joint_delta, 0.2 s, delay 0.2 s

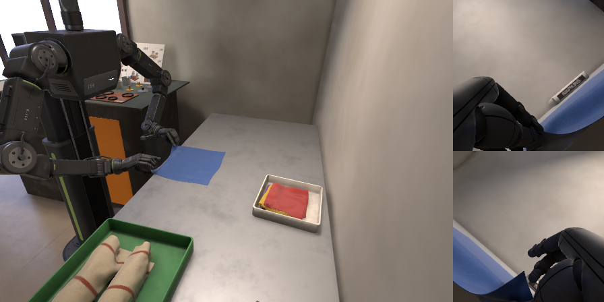R joints 10 46 -85 105 -95 -57 125, 343 -72 817, 71 37 -60, 53 28 80, 44, tips 13 16 104, 18 87 105, 3 59 105, -10 59 102, -23 60 92. L joints 21 55 -101 106 -92 -69 133, 337 155 811, 72 -31 -62, -57 24 -79, 0, tips 12 -35 106, 18 -43 106, 2 -39 106, -11 -38 102, -23 -39 92. Torso joints 780. Base. Camera 852 -856 1383, -21 85 -48, 97 25 3

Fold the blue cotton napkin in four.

R485494505501515486479491t500506500i500500500m500492500r500492500l500492500 Lt504471487i498517492m502507496r500500500l500499500
